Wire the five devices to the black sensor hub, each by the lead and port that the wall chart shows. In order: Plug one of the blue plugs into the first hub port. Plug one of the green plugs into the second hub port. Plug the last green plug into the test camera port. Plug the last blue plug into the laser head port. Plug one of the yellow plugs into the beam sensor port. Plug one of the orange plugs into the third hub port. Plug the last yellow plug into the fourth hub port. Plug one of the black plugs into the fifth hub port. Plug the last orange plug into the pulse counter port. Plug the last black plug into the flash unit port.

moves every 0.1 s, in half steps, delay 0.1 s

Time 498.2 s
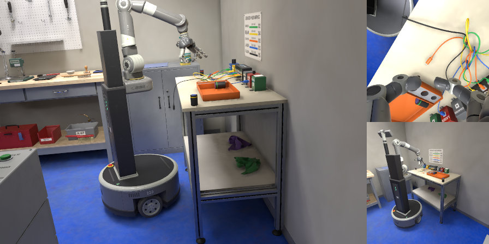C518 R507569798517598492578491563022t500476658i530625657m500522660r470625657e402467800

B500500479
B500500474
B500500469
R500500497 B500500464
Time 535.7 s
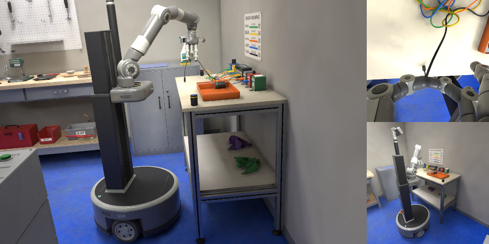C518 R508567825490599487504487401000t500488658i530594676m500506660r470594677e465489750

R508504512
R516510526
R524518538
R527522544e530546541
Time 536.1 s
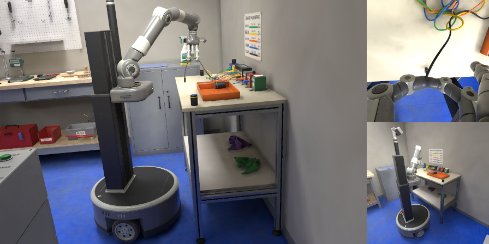C518 R511569829490599487504487401000t500488658i530594676m500506660r470594677e466491753

R526524546500498500500t500510494m500485491
R528526545501496499500t500512492m500482488r500501499
R526530546501494499500t500513491m500479486
R527534544501492499500t500515490m500477484
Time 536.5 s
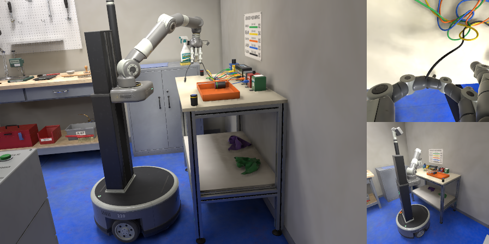C518 R517575840490599487506487401000t500488658i530594676m500506659r470594676e472502764

R522538542501492499500t500517489m500475482
R520540539500490500500t500518487m500472479
R517544536500490500500
R517548533501490499500t500517489m500475482r500499501
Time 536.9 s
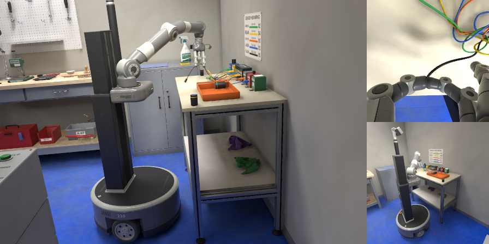C518 R522583849490598486513487402000t500488658i530594676m500505659r470595676e474515775

R516550529501490499500t500516490i500499500m500476483
R514550527501492499500t500516489m500475482
R512554525501494499500m500476483
R511554520500496497500t500514491m500478485r500499500
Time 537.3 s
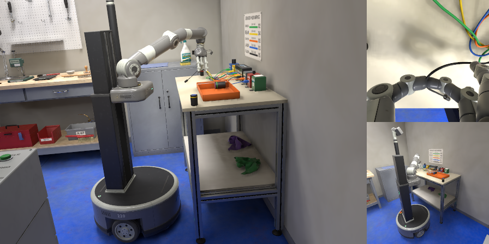C518 R525595855491599485519487403000t500488658i530593676m500506659r470594677e474529784

R508546517t500511493i500497502m500483489r500496501
R505538514t500509495m500486492r500498501
R504526507i500499501r500501500
R503518503t500510494m500485491
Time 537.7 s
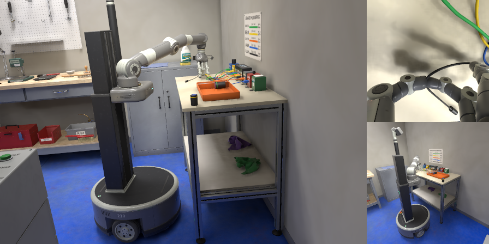C518 R527605859493599485520487403000t500488658i530593677m500506660r470591678e474539789

Rt500512492i500501499m500482488r500502499
R500502503t500514491m500479486
Rt500515490m500477484
R500500500t500517488m500474481
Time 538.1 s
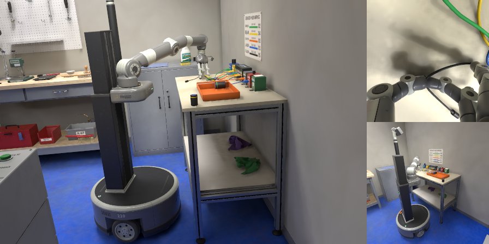C518 R527606859493599485520487403000t500488658i530594676m500506659r470594677e474540789

Ri500501500r500501499
Rt500510492i500509496m500484488r500510495
Rt500497498i500517491m500503497r500517491
Rt500489500i500524485m500515500r500523486
Rt500487501i500519487m500517502r500517489
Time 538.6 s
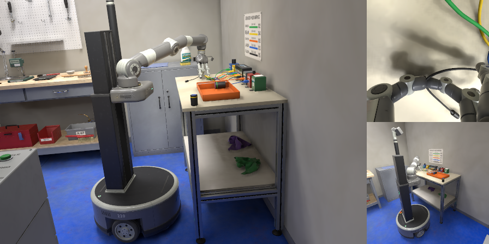C518 R527606859493599485520487403000t500486657i530607670m500508658r470606670e474540789

Rt500488501i500514489m500515502r500513490
Rt500495500m500506501r500508493
Rt500499500i500503497m500501500
Rm500498500
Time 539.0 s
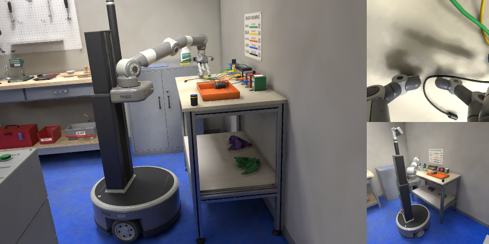C518 R527606859493599485520487403026t500475657i530624657m500524660r470623658e474540789

hold
Rr500501500
hold
R499496499
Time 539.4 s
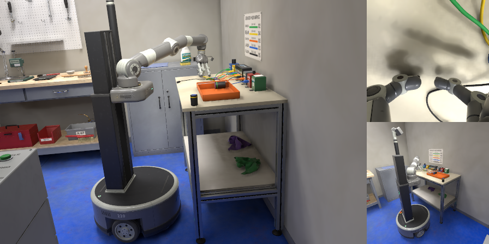C518 R527606859493599485520487403023t500475658i530624657m500522660r470625656e474540789

R497486497
R496468493501498501500
R487442482500494500500
R478430474499490499500e503416453
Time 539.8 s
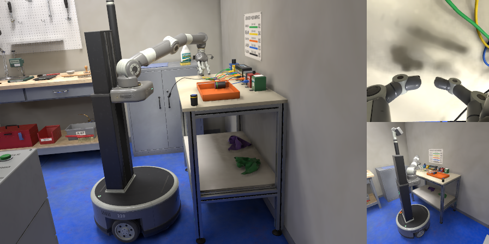C518 R526602858493599485522487403023t500475658i530624657m500522660r470625657e474537788

R472450466500482497500e507410442
R469482466500474497500
R466494466500472497500
R464492467501472499500
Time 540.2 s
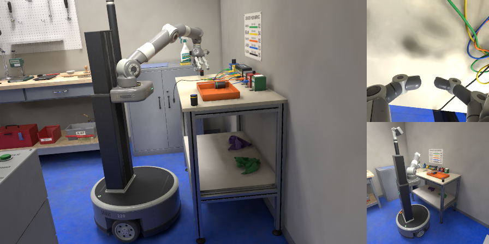C518 R520593851498599485537487408023t500475658i530624657m500522660r470625657e475518776

R465492465502470496500
R455496457502462496500
R445496450502454496500
R443496444503452494500
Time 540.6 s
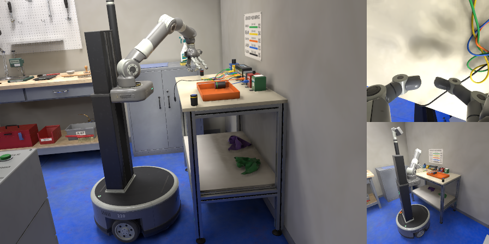C518 R511592842505599486560486421023t500475658i530624657m500522660r470625657e472503764

R444506445504456496500
R450520451503464497500
R469526469500478500500
R489526488e509504492
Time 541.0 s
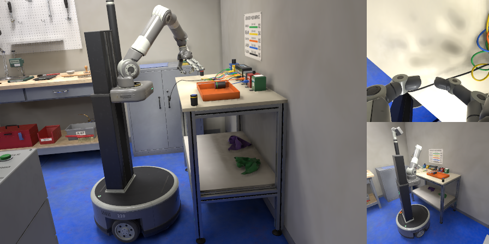C518 R500595831512599492581485443023t500475658i530624657m500522660r470625657e466490749

R499518499
hold
hold
hold
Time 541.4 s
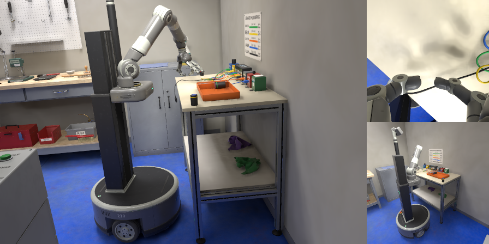C518 R499598830512599492582485444023t500475658i530624657m500522660r470625657e467490748

R500500500
hold
hold
hold
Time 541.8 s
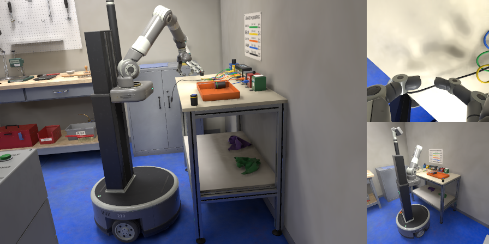C518 R499598830512599492582486444023t500475658i530624657m500522660r470625657e467490749

hold
hold
hold
hold
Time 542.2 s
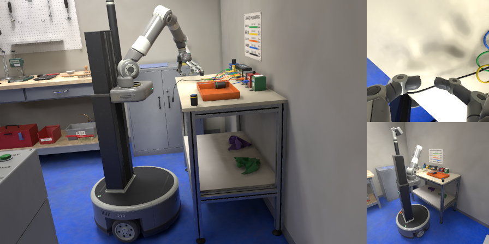C518 R499598830512599492582486444023t500475658i530624657m500522660r470625657e467490749

hold
hold
hold
hold
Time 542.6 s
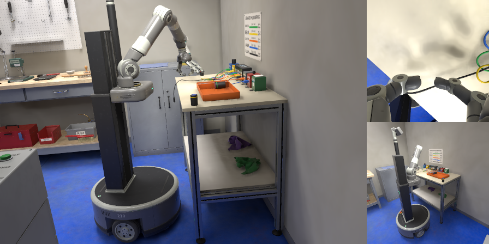C518 R499598830512599492582486444023t500475658i530624657m500522660r470625657e467490749

hold
hold
hold
hold
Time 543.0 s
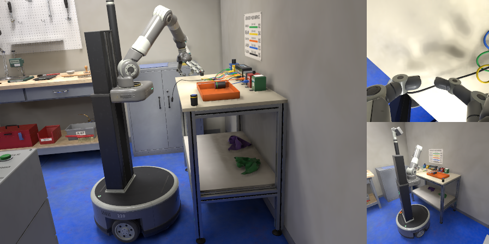C518 R499598830512599492582486444023t500475658i530624657m500522660r470625657e467490749

hold
hold
hold
hold
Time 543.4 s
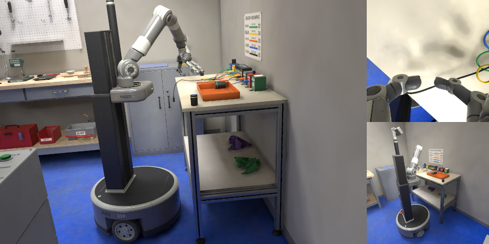C518 R499598830512599492582486444023t500475658i530624657m500522660r470625657e467490749

hold
hold
hold
hold
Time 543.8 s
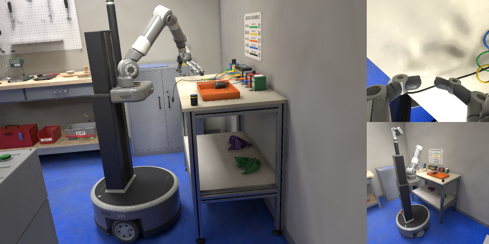C518 R499598830512599492582486444023t500475658i530624657m500522660r470625657e467490749

hold
hold
hold
hold
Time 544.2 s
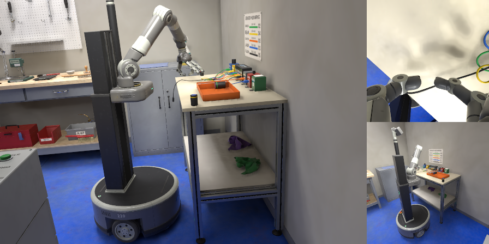C518 R499598830512599492582486444023t500475658i530624657m500522660r470625657e467490749

hold
hold
hold
hold
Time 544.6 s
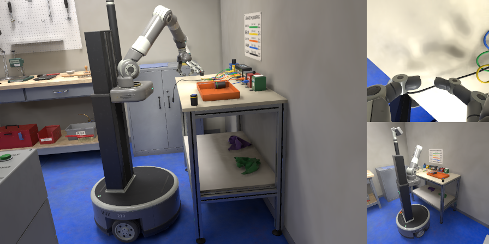C518 R499598830512599492582486444023t500475658i530624657m500522660r470625657e467490749

hold
hold
R482490498500498500500t500498500m500502500
R459480497497494503500t500497500m500503500
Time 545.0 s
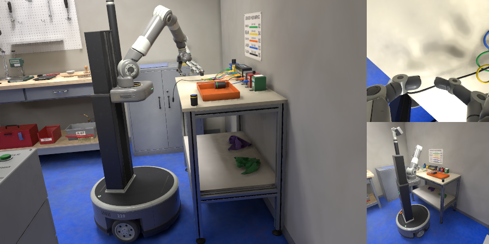C518 R499597830512599492582486444023t500475658i530624657m500522660r470625657e467490749

R436476496488478505500
R422480498478460509500
R419488498470450512500
R425496496466444510500
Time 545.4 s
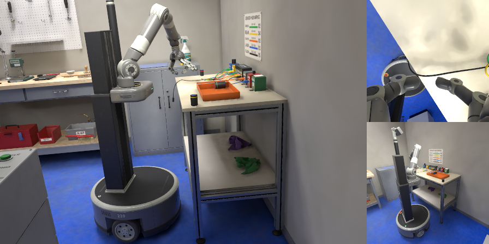C518 R484593829510598483592485465029t500473658i530624657m500525660r470625657e463487750

R429504497464442506500e486518556
R432508497463442501500e481520562
R438514498462442497500
R442520496463442493500
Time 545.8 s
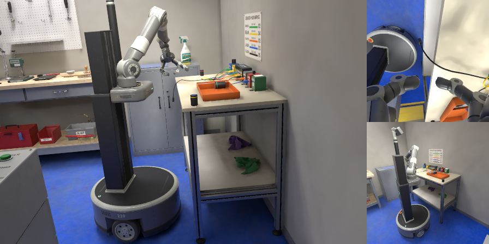C518 R469594828519591463598484513029t500473658i530624657m500525660r470625657e459490762

R446524498465440489500
R452528498465440486500
R458536498467442482500
R463542499471442478500
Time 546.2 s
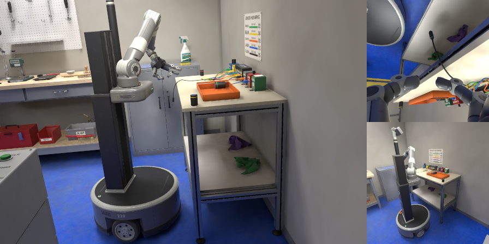C518 R458599827547576455580486559029t500473658i530624657m500525660r470625657e448494775

R468550497476442474500e450526555
R470558497479442471500e451534556
R476572498481440471500
R483582497484442471500
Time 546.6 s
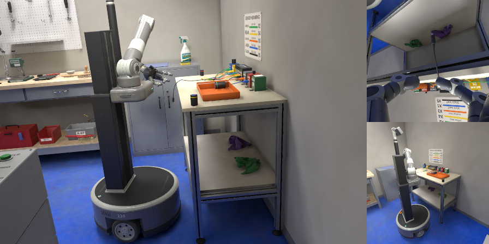C518 R452611827578556471543488590029t500473658i530624657m500525660r470625657e437500788

R496588496488450473500
R509588498494458476500
R523572498498474486500
R530554497
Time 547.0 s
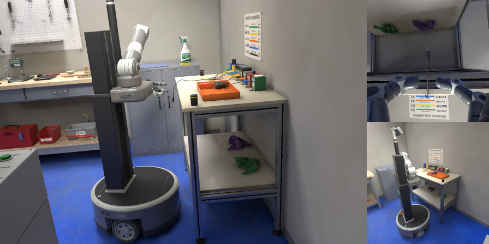C518 R452629827593537497507491599029t500473658i530624657m500525660r470625657e425514801

R531534498
R526520498
R513508499
hold
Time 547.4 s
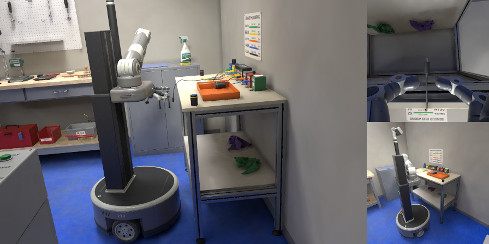C518 R458636827593537499505491599029t500473658i530624657m500525660r470625657e427520805

hold
R507504499500500497500
R518508499499500493500
R524512500496500490500e498526513
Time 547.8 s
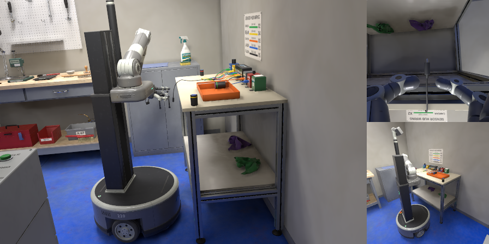C518 R460636827594535499505491599029t500473658i530624657m500525660r470625657e427521805

R527512500498500489500e498528513
R527510500498500489500
R526508498498500489500
R521508499498500491500
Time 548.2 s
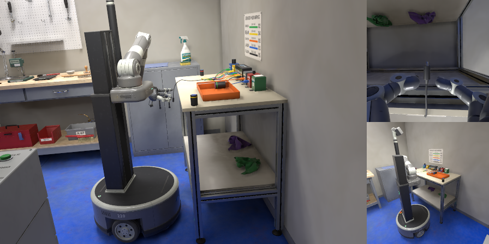C518 R466639827596527498505492600029t500473658i530624657m500525660r470625657e426526808

R516506499499500496500
R513502499
R509502498
R504502499
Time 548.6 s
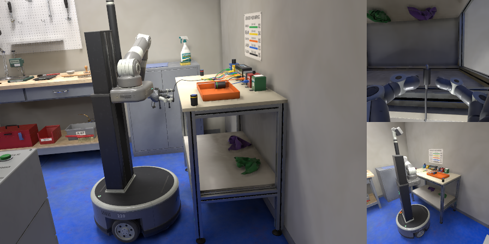C518 R469640827597524497505493600029t500473658i530624657m500525660r470625657e426529809

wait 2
Rt500506500m500496500
Rt500507500m500495500
Rm500495500
Rm500495500
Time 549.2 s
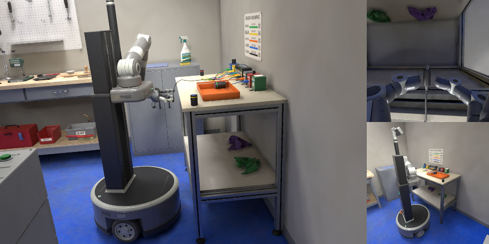C518 R470640827597524497504493600022t500476658i530624657m500522660r470625657e426529809

Rt500502500m500495500
Rt500502500m500495500
Rt500503500m500495500
Rt500504500m500495500
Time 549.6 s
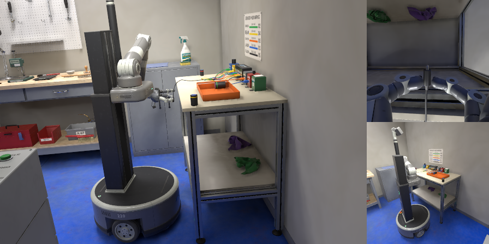C518 R470640827597524497504493600013t500480658i530624657m500516660r470625657e426529809

Rt500504500m500495500
Rt500506496i500497503m500490494r500498502
Rt500512492i500494505m500479486r500495504
Rt500517487i500493506m500472478r500491507
